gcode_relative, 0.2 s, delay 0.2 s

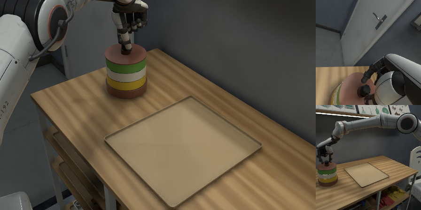R 591 674 935, 3 -1 -100, 46 89 1, 13, tips 5 41 177, 38 87 179, 8 63 108, -14 58 97, -31 57 87. Camera 225 -346 1499, 35 71 -61, 91 -42 3

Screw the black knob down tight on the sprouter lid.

G91 G1 X0.0 Y0.0 Z0.0 A0.0 B0.0 C0.0 S0.0
M100 (thumb) 4.0 4.4 -1.0
M100 (index) -3.6 -4.6 -1.3
